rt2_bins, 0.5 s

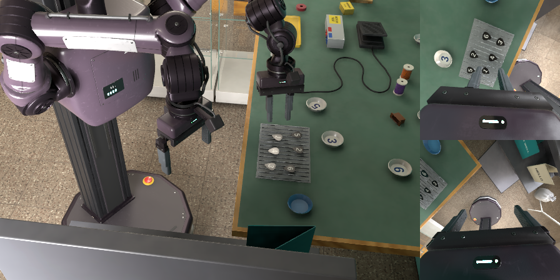R 499 -114 208, 0 0 -100, 0 -100 0, 110. L 515 202 110, 18 -14 -97, -64 -77 0, 37. Base. Camera 999 -580 935, -48 51 -71, 74 68 -1

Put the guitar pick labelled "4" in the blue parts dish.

0 128 128 128 128 128 128 0 138 112 91 118 117 79 170 128 128 128
